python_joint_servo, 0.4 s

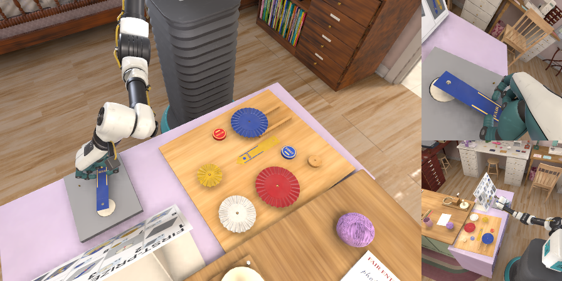R joints 41 26 56 -17 -93 88, 504 -569 37, 5 -1 -100, -26 -96 0, 16, tips 17 25 107, 18 67 108, 6 45 63, -10 42 56, -22 42 51. Torso joints 336. Base. Camera 937 -443 693, -49 26 -84, 49 87 -2
arm.servo_j([0.713, 0.455, 0.971, -0.292, -1.628, 1.544])
arm.gripper.move(0.016)
arm.move_thumb(0.017, 0.025, 0.107)
arm.move_index(0.018, 0.067, 0.108)
arm.move_middle(0.006, 0.045, 0.063)
arm.move_ring(-0.010, 0.042, 0.056)
arm.move_little(-0.022, 0.042, 0.051)
torso.move(0.336)
base.move(0.000, 0.000, 0.000)

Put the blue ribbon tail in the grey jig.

arm.servo_j([0.710, 0.456, 0.968, -0.286, -1.622, 1.548])
arm.gripper.move(0.001)
arm.move_thumb(0.018, 0.034, 0.104)
arm.move_index(0.019, 0.056, 0.103)
arm.move_middle(0.006, 0.044, 0.064)
arm.move_little(-0.022, 0.041, 0.052)
base.move(0.000, 0.000, -0.001)
